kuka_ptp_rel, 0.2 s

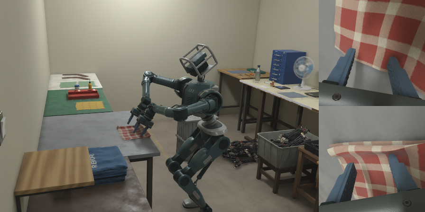R joints 106 29 -120 109 -118 61 1, 519 -104 832, 52 1 -85, -85 0 -52, 50. L joints 89 30 -99 108 54 -76 -7, 519 83 833, 53 0 -85, -85 2 -53, 51. Torso joints 289. Base. Camera 1001 2000 1639, -30 -91 -29, -95 31 2

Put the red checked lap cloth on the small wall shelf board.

R: GRIP(51.0)
L: GRIP(51.2)
SET_base({forward -7.9, left 0.0, turn_left 0.00})
